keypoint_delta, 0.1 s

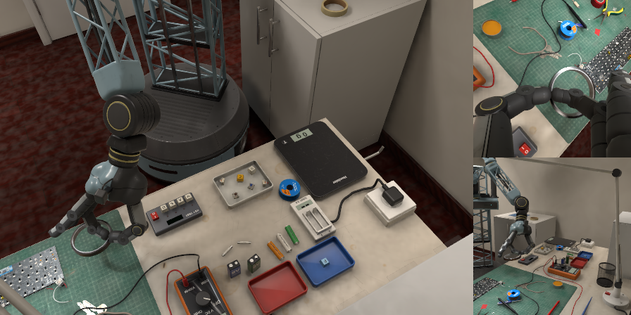R -301 794 422, -29 80 -53, -95 -16 28, 0, tips 0 -14 158, 30 101 174, 0 8 160, -30 96 176. Camera 1657, -3 78 62, 100 3 0

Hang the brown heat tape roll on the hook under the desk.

R545493528496498500496495497t500503498i500508495m500494497r500501499
